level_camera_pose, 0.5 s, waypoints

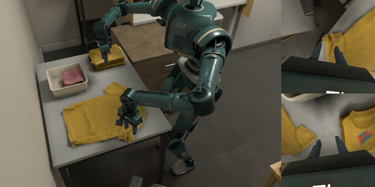R -213 861 1223, 0 100 1, -38 -1 92, 47. L -49 921 748, 0 100 1, -74 0 67, 42. Base. Camera 988, 0 68 73, 100 0 0
R447715556500600501462499592047 L488730437500600501426500567042 B500500500

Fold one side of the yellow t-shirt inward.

L489742436500600500415500553042
